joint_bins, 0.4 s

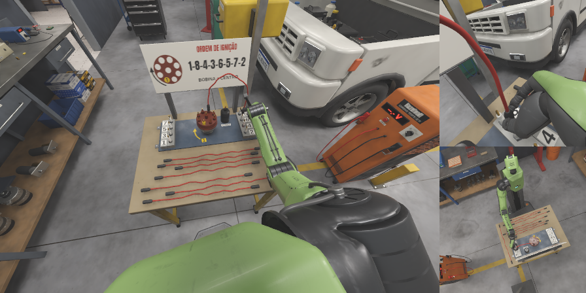R joints 26 20 77 -56 88, 684 -355 121, 64 31 -71, 32 -94 -12, 2, tips 18 35 124, 20 59 125, 7 45 62, -10 43 56. Torso joints 775. Base. Head -18 56. Camera 118 -22 698, 53 -17 -83, -31 -95 0

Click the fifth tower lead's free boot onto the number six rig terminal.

128 127 124 133 126 1 128 128 128 128 128 128 128 128 128 128 128 128 128 128 128 128 128 128
